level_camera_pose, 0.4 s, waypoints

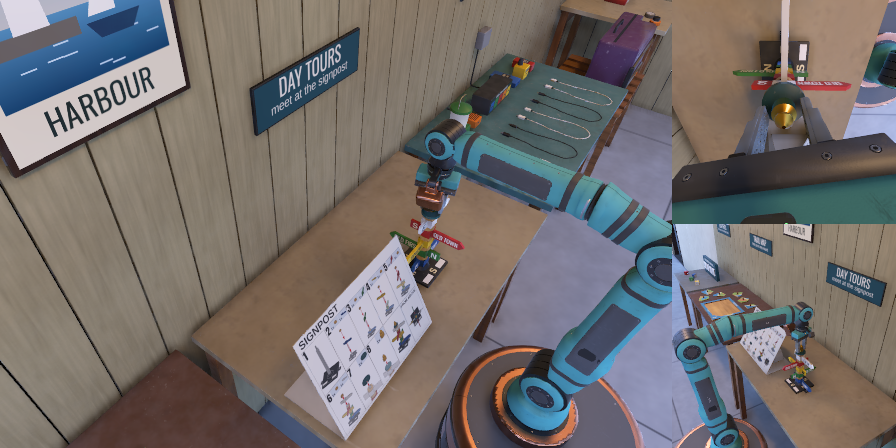R 288 945 1049, 0 100 0, 92 0 -38, 40. Base. Camera 1203, 1 70 72, 100 -2 0
R572736512500600500592500462040 B500500500

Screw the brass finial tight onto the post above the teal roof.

R572736512500600500589500546040
